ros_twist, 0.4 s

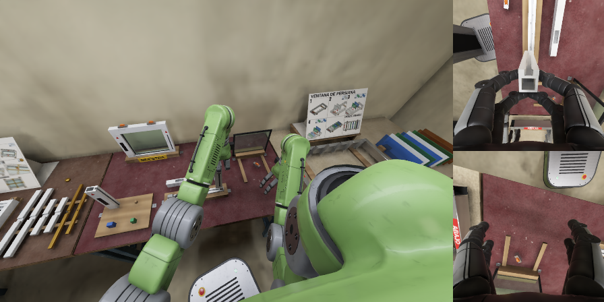R 326 -407 167, 0 0 -100, 0 100 0, 126, tips 18 -74 147, 18 74 147, -18 74 147, -18 -74 147. L 462 -186 265, 0 0 -100, 97 -26 0, 20, tips 18 17 146, 18 -18 146, -18 -5 142, -18 5 142. Base. Camera 103 -37 801, 60 -29 -75, -43 -90 0

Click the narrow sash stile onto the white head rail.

right_twist: {linear: {x: 0.001, y: 0.000, z: -0.007}, angular: {x: 0.00, y: 0.00, z: 0.00}}
right_gripper: {position: 0.126}
right_thumb: {thumb_x: 0.000, thumb_y: 0.000, thumb_z: 0.000}
right_index: {index_x: 0.000, index_y: 0.000, index_z: 0.000}
right_middle: {middle_x: 0.000, middle_y: 0.000, middle_z: 0.000}
right_ring: {ring_x: 0.000, ring_y: 0.000, ring_z: 0.000}
left_twist: {linear: {x: -0.001, y: 0.000, z: -0.008}, angular: {x: 0.00, y: 0.00, z: 0.00}}
left_gripper: {position: 0.004}
left_thumb: {thumb_x: 0.000, thumb_y: 0.000, thumb_z: 0.000}
left_index: {index_x: 0.000, index_y: 0.000, index_z: 0.000}
left_middle: {middle_x: 0.000, middle_y: 0.000, middle_z: 0.000}
left_ring: {ring_x: 0.000, ring_y: 0.000, ring_z: 0.000}
cmd_vel: {linear: {x: 0.000, y: 0.000}, angular: {z: 0.000}}
